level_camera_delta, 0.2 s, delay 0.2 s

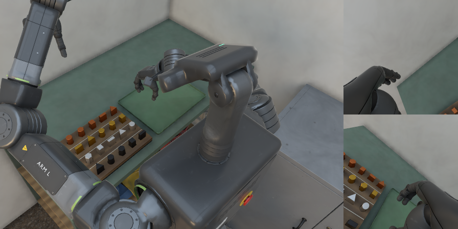R -40 779 778, 0 100 0, -75 0 66, 52, tips 15 13 124, 24 80 126, 6 80 125, -10 40 66, -21 39 60. L -311 538 722, 0 100 0, 69 0 -72, 96, tips 15 12 123, 21 -106 124, 4 -106 125, -13 -107 122, -28 -104 102. Base. Camera 992, 5 75 66, 100 -7 0

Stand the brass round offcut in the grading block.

done
